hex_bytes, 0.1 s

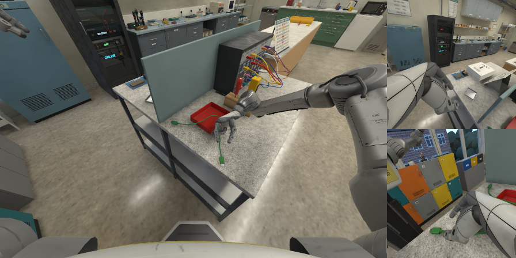R 143 487 368, -9 63 -77, -99 0 12, 20, tips 14 25 134, 17 76 135, 7 47 80, -11 43 71. L -423 70 388, 53 76 37, 57 0 -82, 17, tips 15 -27 134, 16 -74 136, 7 -47 80, -11 -43 71. Base. Head 0 48. Camera 1412, 0 74 67, 100 0 0

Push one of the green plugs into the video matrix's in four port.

82C8058A0800800800CE9800800800800800800800800800800800800800800800800800800D44800800800800800800800800800800800800800800800800800
